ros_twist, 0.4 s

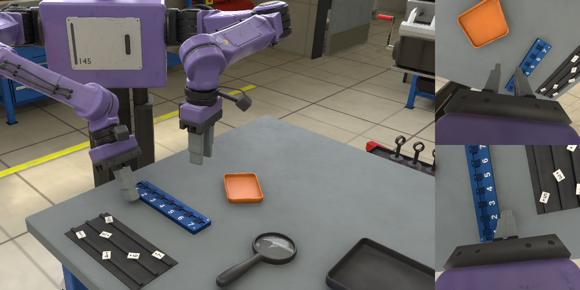R 568 90 18, 38 33 -86, 65 -76 -1, 0. L 560 241 109, 0 0 -100, 84 -55 0, 30. Camera 1406 180 564, -89 10 -45, 10 99 3

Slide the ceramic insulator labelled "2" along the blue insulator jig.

right_twist: {linear: {x: -0.073, y: -0.064, z: 0.001}, angular: {x: 0.00, y: 0.00, z: 0.00}}
right_gripper: {position: 0.001}
left_twist: {linear: {x: 0.000, y: 0.000, z: 0.000}, angular: {x: 0.00, y: 0.00, z: 0.00}}
left_gripper: {position: 0.030}
